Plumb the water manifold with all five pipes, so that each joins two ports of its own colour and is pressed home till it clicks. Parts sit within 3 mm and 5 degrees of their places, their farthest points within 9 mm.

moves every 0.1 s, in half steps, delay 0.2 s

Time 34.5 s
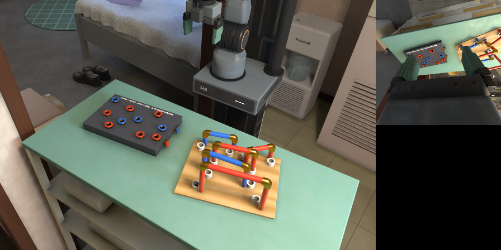C542 R514619491500600501584501446094e555570565

hold
B505500500
B519500500
B535500499
B545500499
B544500499
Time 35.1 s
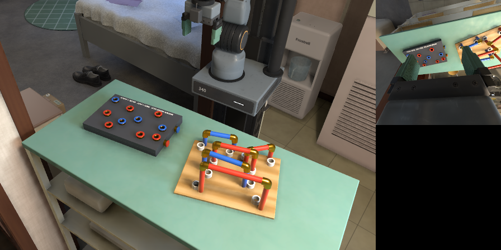C542 R511619488500600500584501446094e553570562

B534500500
B517500500
hold
hold
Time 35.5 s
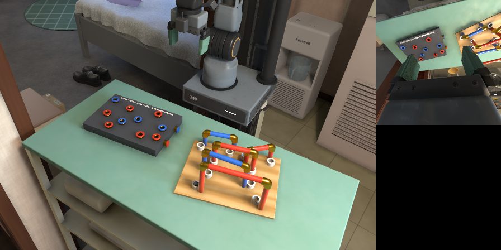C542 R502619473500600501584501446094e543570547

hold
hold
hold
hold
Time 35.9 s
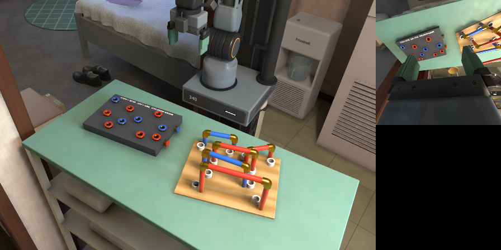C542 R502619473500600501584501446094e544570547

hold
R509508492500504500500
R522516482500508500460
R539532465500514500460
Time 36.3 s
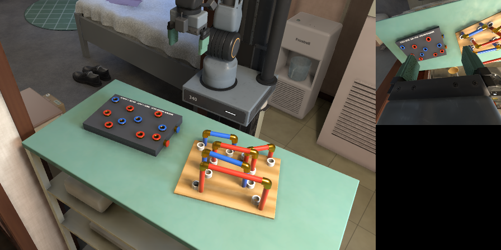C542 R503619473500600501584501445094e543570547

R554544454500520500460
R563554446500524500460
R568556442500526500460
R570556441498526499464
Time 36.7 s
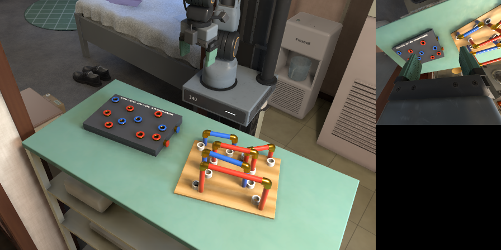C542 R513628464499600501576501435074e540570544

R570556441498528499500
R570556441498528499500
R570556441498526499500
R570556441498526499500
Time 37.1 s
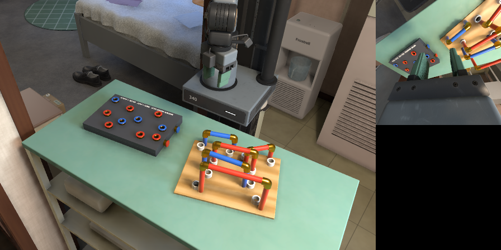C542 R527639452499600501562501421039e537569533

R570556441500526500500
R570556441500526500500
R568556440498526499500
R568556440498526499500
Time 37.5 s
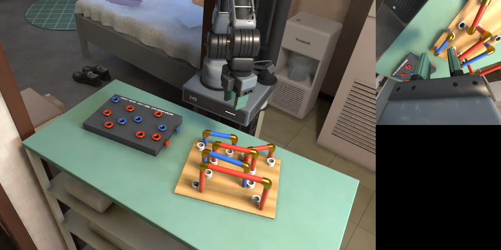C542 R541651440499600501546502411038e538571518

R567556441498526499500
R563552446498524499500
R554544454498520499500
R537530468498514499500
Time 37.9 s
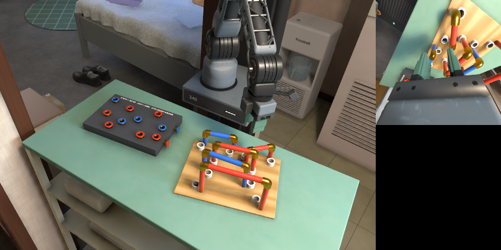C542 R554662428499600501530501405038e543576503

R521516481498510499500
R508506491
hold
hold
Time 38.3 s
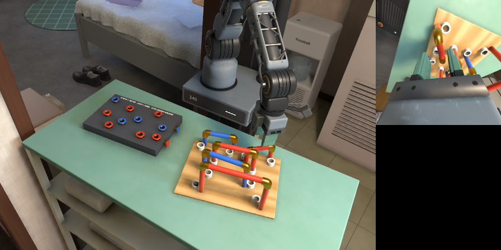C542 R560667423500600500522501403038e545579497

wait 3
R495514496
R491530495502500501490
R489544494
R491546495
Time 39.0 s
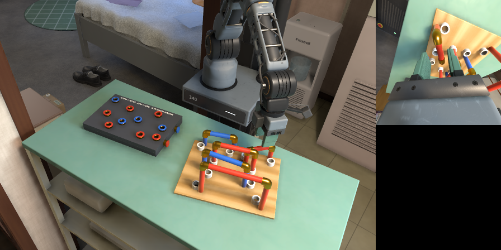C542 R559669422500600500522500403038e545580496

R494538498
R498526499
R500512500
hold
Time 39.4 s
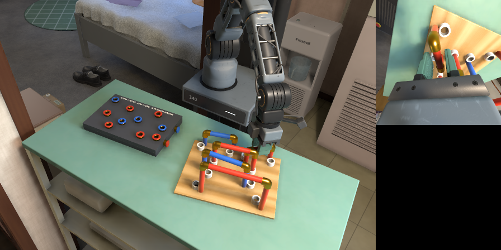C542 R558677422499600501522501403028e546583492

hold
R500500500500500500472
hold
hold
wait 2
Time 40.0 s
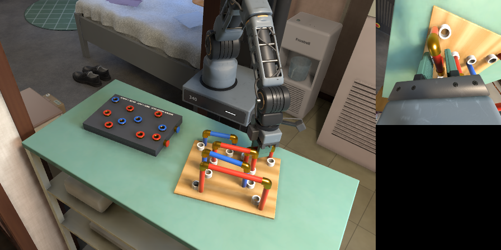C542 R558678422499600501522501403028e546583492

hold
hold
hold
R500482500
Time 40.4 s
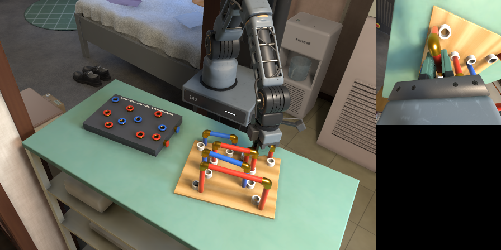C542 R558678422499600501522501403015e546583492

R499462502
R495430503
R484410507
R458414517500498500500
R430436528
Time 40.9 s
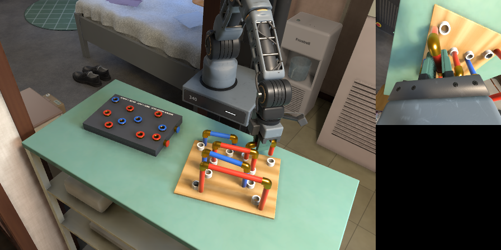C542 R557668422499600501522501403015e544579497

R408466538500498500500
R400490542500498500500
R396504544500496500500
R396506544
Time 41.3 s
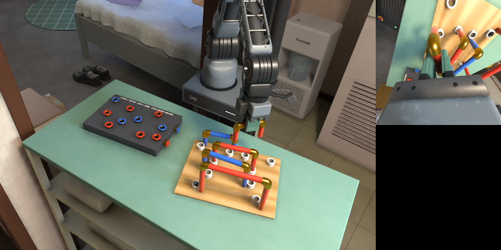C542 R542657429500600500524500403015e538574508

R395506545
R396506544502498501500
R396508544502496501500
R396508544
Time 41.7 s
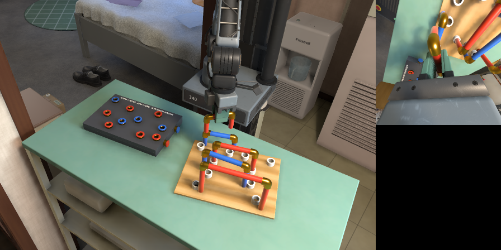C542 R524658437500600500525500403015e534572513

R393506544499496502500
R395506543
R396506544
R396506544502498501500
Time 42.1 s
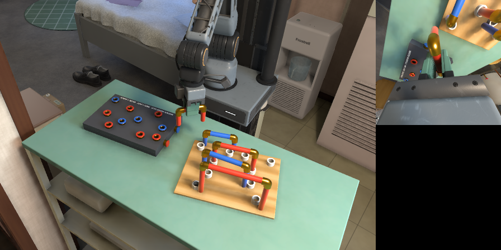C542 R502659446500600500528500404015e530572517

R393506544502496501500
R393508544
R395508543500498500500
R395506543499498502500
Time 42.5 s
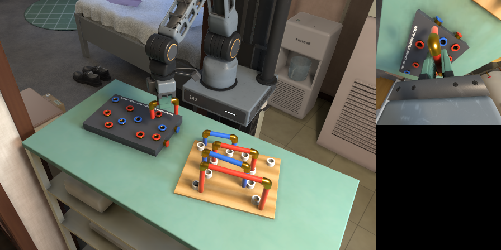C542 R479660457501600500530500405015e523573517

R393506544499496502500
R396506544
R404508540502498501500
R415512534502498501500
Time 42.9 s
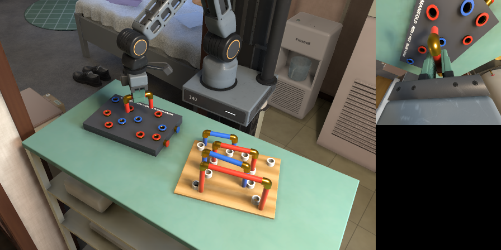C542 R457662467501600500532499405015e514575516

R445518522
R477520509
R496514502
hold
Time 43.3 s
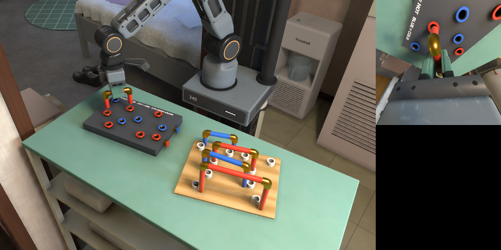C542 R443665473501600500533500405015e507578515

hold
hold
R501510498
R501522498
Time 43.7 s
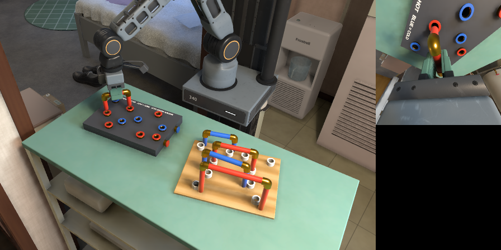C542 R443666473500600500533500405015e506578514

R500532500
R500534500
R500534500
R500534500
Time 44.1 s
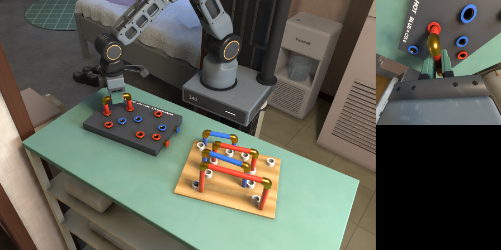C542 R443671473500600500533500405015e505579514

R500534500
R500532500
R500538500502500501500
R500546500
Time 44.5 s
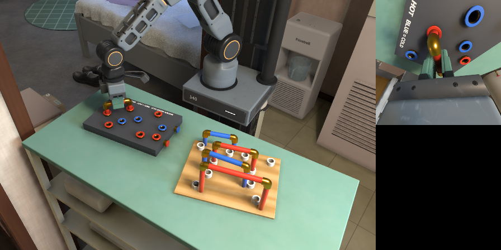C542 R443675473500600500533500406015e503581512

R500548500
hold
hold
R495504496501500498500
